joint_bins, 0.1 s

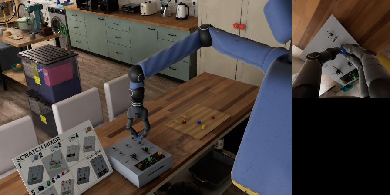R joints 97 16 -110 92 -70 6 -50, 784 33 133, 1 3 -100, -81 -59 -2, 8, tips 0 -15 176, 15 15 177, -15 16 178. Torso joints 875. Base. Camera -265 1044 1087, 62 -64 -45, -73 -68 -5

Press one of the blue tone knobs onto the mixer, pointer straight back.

128 128 128 128 128 128 128 0 128 128 128 128 128 128 128 128 128 128 128 128 128
